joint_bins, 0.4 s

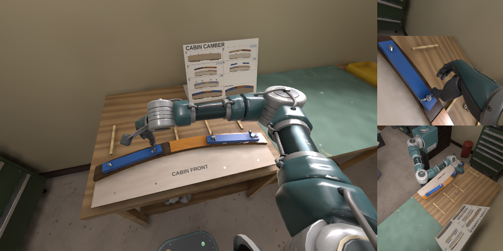R joints 80 31 -89 117 49 -69 59, 483 60 89, -1 0 -100, 85 53 -1, 32, tips 18 25 124, 23 72 126, 6 72 125, -10 41 66, -22 39 59. Torso joints 703. Base. Head -13 50. Camera 129 -19 560, 63 -15 -76, -23 -97 0

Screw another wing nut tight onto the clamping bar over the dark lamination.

129 138 128 132 137 140 107 95 126 126 128 128 128 128 128 128 128 128 128 128 128 128 128 128 128 128 128 128 128
